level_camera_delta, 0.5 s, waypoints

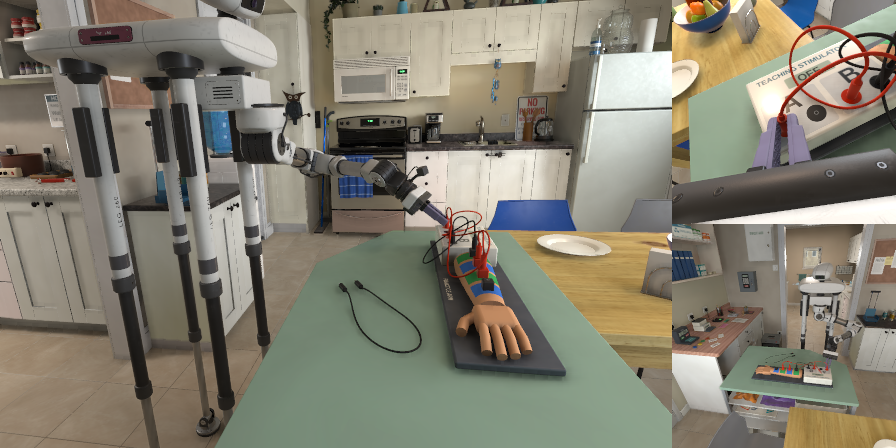R 301 304 1076, 74 58 -35, -43 0 -90, 10. Base. Camera 392, -1 27 96, 100 3 0

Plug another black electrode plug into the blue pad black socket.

R500499501500500499516
